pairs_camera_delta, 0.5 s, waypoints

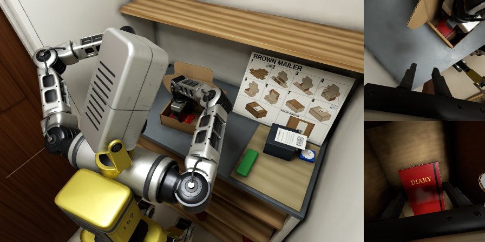R 1 -19 1141, 6 68 73, -45 67 -59, 85. L -174 -196 1019, 13 55 82, 8 82 -57, 36. Base. Camera 838, -5 -68 -73

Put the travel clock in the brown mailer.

R: position x=-2 y=-35 z=-38 | L: position x=+0 y=+0 z=+0
